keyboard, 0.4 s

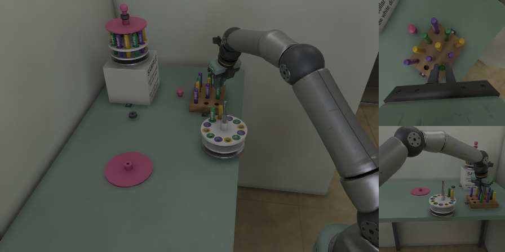R 100 671 1096, -18 94 29, 85 0 52, 15. Base. Camera 767, -1 62 78, 100 2 0

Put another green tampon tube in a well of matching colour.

> d4 r62 s17 x1
